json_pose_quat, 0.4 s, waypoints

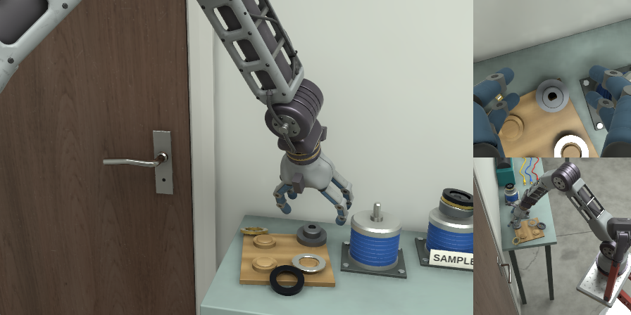R 893 8 77, 46 21 -86, 43 -90 1, 90, tips 18 -53 146, 18 53 146, -18 53 146, -18 -53 146. Base. Camera 252 -601 471, 56 76 -32, 80 -60 0
{"arm": {"position": [0.893, 0.008, 0.077], "rotation": [0.055, -0.941, -0.213, -0.257], "gripper": 0.090, "thumb": [0.018, -0.053, 0.146], "index": [0.018, 0.053, 0.146], "middle": [-0.018, 0.053, 0.146], "ring": [-0.018, -0.053, 0.146]}, "base": [0.000, 0.000, 0.000]}

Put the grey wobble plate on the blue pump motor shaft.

{"arm": {"position": [0.892, 0.008, 0.065], "index": [0.018, 0.054, 0.147], "middle": [-0.018, 0.054, 0.147], "ring": [-0.018, -0.054, 0.147]}}
